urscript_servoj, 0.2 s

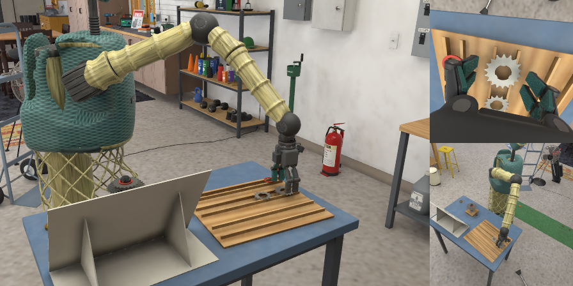R joints 118 -8 -25 80 37 -47 121, 869 -346 46, 1 0 -100, 44 -90 0, 92. Torso joints 677. Base. Camera 772 -1744 716, -11 93 -35, 99 12 1
servoj([2.0525, -0.1403, -0.4424, 1.3991, 0.6461, -0.8121, 2.1160])
rq_move(45)
set_torso([0.677])
set_base([0.000, 0.000, 0.0000])

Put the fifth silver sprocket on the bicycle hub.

servoj([2.0399, -0.1340, -0.4418, 1.3905, 0.6465, -0.8069, 2.1142])
